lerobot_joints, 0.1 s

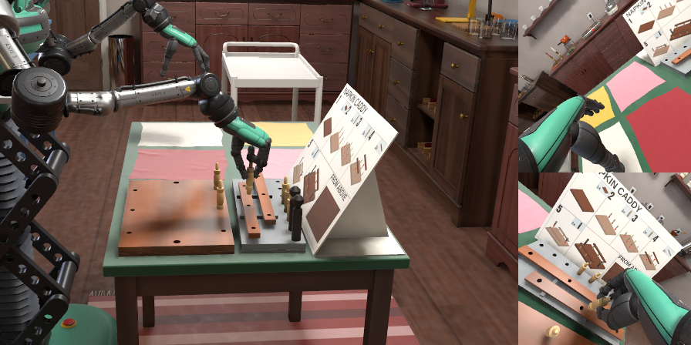R joints 36 44 -40 89 35 -60 32, 553 -272 883, 0 -1 -100, 100 0 0, 2, tips 13 33 124, 23 56 126, 7 45 63, -11 43 56, -22 42 51. L joints 7 34 -1 128 28 -90 21, 418 264 990, 1 -1 -100, -100 0 -1, 96, tips 15 12 123, 21 -106 124, 4 -106 125, -13 -107 122, -28 -104 102. Torso joints 326. Base. Camera 385 -1682 1406, 12 93 -34, 99 -12 3
{"right_j1.pos": 35.9, "right_j2.pos": 44.3, "right_j3.pos": -40.3, "right_j4.pos": 89.1, "right_j5.pos": 34.6, "right_j6.pos": -60.0, "right_j7.pos": 31.7, "right_grip.pos": 2, "right_thumb_x.pos": 13.5, "right_thumb_y.pos": 33.4, "right_thumb_z.pos": 123.5, "right_index_x.pos": 22.8, "right_index_y.pos": 56.3, "right_index_z.pos": 125.7, "right_middle_x.pos": 6.5, "right_middle_y.pos": 45.2, "right_middle_z.pos": 63.0, "right_ring_x.pos": -10.6, "right_ring_y.pos": 43.3, "right_ring_z.pos": 55.6, "right_little_x.pos": -22.1, "right_little_y.pos": 42.2, "right_little_z.pos": 50.6, "left_j1.pos": 6.6, "left_j2.pos": 33.8, "left_j3.pos": -0.7, "left_j4.pos": 128.4, "left_j5.pos": 27.8, "left_j6.pos": -90.5, "left_j7.pos": 20.9, "left_grip.pos": 100, "left_thumb_x.pos": 15.0, "left_thumb_y.pos": 12.0, "left_thumb_z.pos": 123.1, "left_index_x.pos": 21.1, "left_index_y.pos": -105.7, "left_index_z.pos": 124.2, "left_middle_x.pos": 4.0, "left_middle_y.pos": -106.2, "left_middle_z.pos": 125.3, "left_ring_x.pos": -12.5, "left_ring_y.pos": -106.9, "left_ring_z.pos": 121.5, "left_little_x.pos": -28.1, "left_little_y.pos": -104.4, "left_little_z.pos": 102.2, "t1.pos": 326.2, "forward.pos": 0.0, "left.pos": 0.0, "turn_left.pos": 0.0}

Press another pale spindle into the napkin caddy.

{"right_j1.pos": 31.3, "right_j2.pos": 50.7, "right_j3.pos": -37.8, "right_j4.pos": 93.4, "right_j5.pos": 38.2, "right_j6.pos": -57.9, "right_j7.pos": 31.0, "right_grip.pos": 0, "right_thumb_x.pos": 18.3, "right_thumb_y.pos": 51.5, "right_thumb_z.pos": 117.0, "right_index_x.pos": 19.8, "right_index_y.pos": 37.5, "right_index_z.pos": 116.9, "right_middle_x.pos": 6.5, "right_middle_y.pos": 45.2, "right_middle_z.pos": 62.9, "right_ring_x.pos": -10.3, "right_ring_y.pos": 42.8, "right_ring_z.pos": 55.8, "right_little_x.pos": -21.5, "right_little_y.pos": 41.4, "right_little_z.pos": 50.6, "left_j1.pos": 6.6, "left_j2.pos": 33.8, "left_j3.pos": -0.7, "left_j4.pos": 128.5, "left_j5.pos": 27.7, "left_j6.pos": -90.5, "left_j7.pos": 20.9, "left_grip.pos": 100, "left_thumb_x.pos": 15.0, "left_thumb_y.pos": 12.0, "left_thumb_z.pos": 123.1, "left_index_x.pos": 21.1, "left_index_y.pos": -105.7, "left_index_z.pos": 124.2, "left_middle_x.pos": 4.0, "left_middle_y.pos": -106.2, "left_middle_z.pos": 125.3, "left_ring_x.pos": -12.6, "left_ring_y.pos": -106.9, "left_ring_z.pos": 121.5, "left_little_x.pos": -28.1, "left_little_y.pos": -104.4, "left_little_z.pos": 102.2, "t1.pos": 326.2, "forward.pos": 0.0, "left.pos": -0.1, "turn_left.pos": 0.0}
